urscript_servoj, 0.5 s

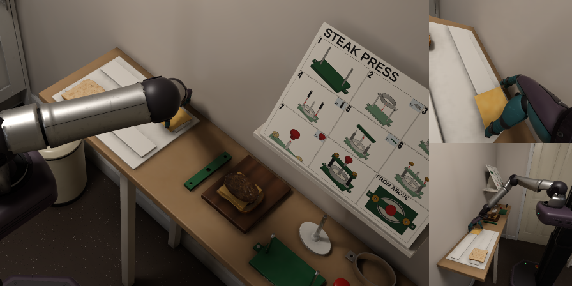R joints 28 84 42 76 -71 9 5, 659 64 884, 0 0 -100, 82 57 0, 96, tips 15 -12 123, 24 106 124, 7 106 125, -10 40 66, -21 39 60. Torso joints 883. Camera -261 -791 2327, 50 37 -78, 69 -72 11
servoj([0.4832, 1.4644, 0.7297, 1.3244, -1.2435, 0.1599, 0.0896])
rq_move(0)
set_thumb([0.015, -0.012, 0.123])
set_index([0.024, 0.106, 0.124])
set_middle([0.007, 0.106, 0.125])
set_ring([-0.010, 0.040, 0.066])
set_little([-0.021, 0.039, 0.060])
set_torso([0.883])

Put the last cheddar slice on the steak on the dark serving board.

servoj([-0.0548, 1.2422, -0.0163, 1.4283, -0.6409, -0.2092, 0.4813])
set_middle([0.007, 0.107, 0.125])
set_torso([0.881])
